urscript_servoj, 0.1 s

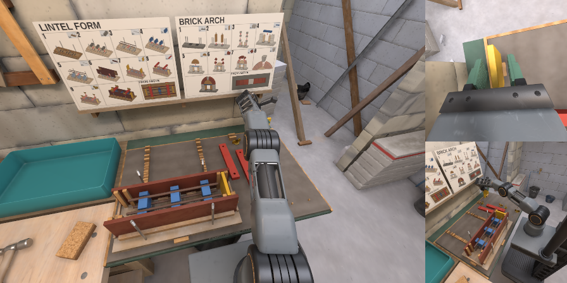R joints 13 66 37 -44 69 -89, 688 -270 123, 4 -67 -74, -100 -1 -5, 41. Torso joints 525. Base. Head -12 44. Camera 20 149 677, 70 -15 -69, -21 -98 0
servoj([0.2280, 1.1509, 0.6504, -0.7600, 1.2047, -1.5539])
rq_move(143)
set_torso([0.525])
set_base([0.000, 0.000, 0.0000])
set_head([-0.2088, 0.7666])

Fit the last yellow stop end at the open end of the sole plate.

rq_move(251)
